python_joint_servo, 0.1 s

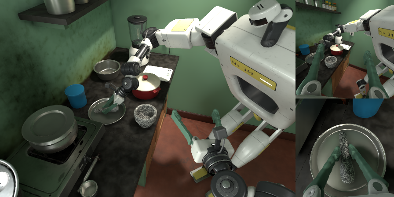R joints 87 63 -77 104 -40 -50 -54, 660 -485 24, 63 -24 -74, -35 -94 0, 25. L joints 89 37 -37 105 -62 46 -125, 478 54 401, -37 -93 -7, -92 37 -9, 124. Torso joints 393. Camera 808 337 845, -35 -65 -68, -88 48 0
right.servo_j([1.517, 1.106, -1.340, 1.812, -0.698, -0.880, -0.950])
right.gripper.move(0.025)
left.servo_j([1.546, 0.650, -0.637, 1.838, -1.074, 0.796, -2.174])
left.gripper.move(0.124)
torso.move(0.393)

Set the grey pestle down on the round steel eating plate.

right.servo_j([1.515, 1.105, -1.341, 1.808, -0.694, -0.879, -0.953])
right.gripper.move(0.060)
left.servo_j([1.547, 0.649, -0.638, 1.836, -1.074, 0.796, -2.175])
